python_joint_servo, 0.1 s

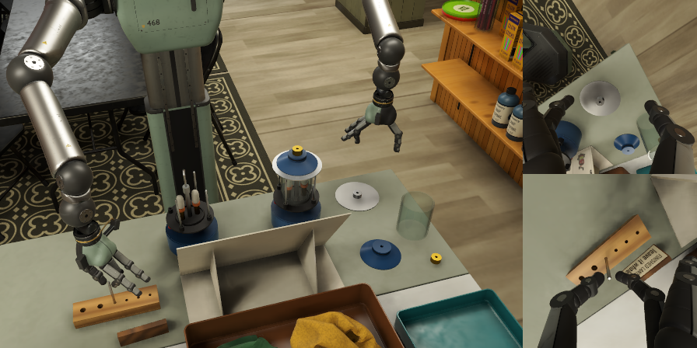R joints 82 26 -119 52 -54 16 67, 662 -290 118, 6 8 -99, 57 81 10, 15, tips 0 -17 145, 23 99 132, 0 16 147, -23 102 129. L joints 96 86 -124 97 -61 -3 -29, 377 560 159, 1 0 -100, 62 78 1, 106, tips 0 63 145, 23 -102 129, 0 -61 147, -23 -101 131. Torso joints 898. Base. Camera 1596 -135 1146, -75 20 -63, 27 96 -2
right.servo_j([1.434, 0.462, -2.078, 0.900, -0.938, 0.279, 1.172])
right.gripper.move(0.015)
right.move_thumb(0.000, -0.017, 0.145)
right.move_index(0.023, 0.099, 0.132)
right.move_middle(0.000, 0.016, 0.147)
right.move_ring(-0.023, 0.102, 0.129)
left.servo_j([1.674, 1.497, -2.168, 1.684, -1.065, -0.049, -0.498])
left.gripper.move(0.106)
left.move_thumb(0.000, 0.063, 0.145)
left.move_index(0.023, -0.102, 0.129)
left.move_middle(0.000, -0.061, 0.147)
left.move_ring(-0.023, -0.101, 0.131)
torso.move(0.898)
base.move(0.000, 0.000, 0.000)

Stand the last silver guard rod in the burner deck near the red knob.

right.servo_j([1.417, 0.453, -2.079, 0.880, -0.928, 0.280, 1.167])
right.move_index(0.023, 0.103, 0.128)
left.move_thumb(0.000, 0.062, 0.145)
left.move_ring(-0.023, -0.103, 0.128)
